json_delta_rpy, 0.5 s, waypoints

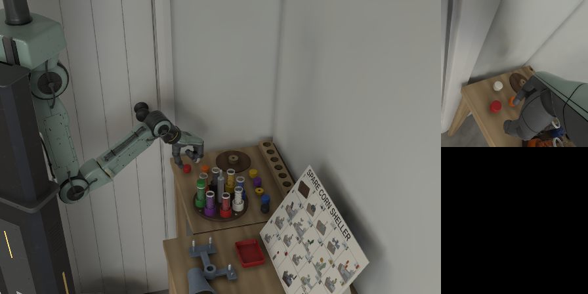R 485 -221 78, 2 -2 -100, 91 -41 2, 24, tips 19 27 148, 20 86 150, 8 53 89, -14 48 80. Base. Camera -1024 -1097 1415, 72 36 -59, 45 -89 1

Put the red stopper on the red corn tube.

{"arm": {"position": {"x": 30.0, "y": 20.5, "z": -24.4}, "rotation": {"roll": 0.4, "pitch": -0.9, "yaw": 4.0}, "thumb": {"thumb_x": -0.1, "thumb_y": 0.1, "thumb_z": 0.3}, "index": {"index_x": -0.3, "index_y": 0.6, "index_z": 0.7}, "middle": {"middle_x": -0.1, "middle_y": 0.0, "middle_z": -0.2}, "ring": {"ring_x": -0.1, "ring_y": -0.1, "ring_z": -0.6}}, "base": {"forward": -0.1, "left": 0.0, "turn_left": 0.0}}
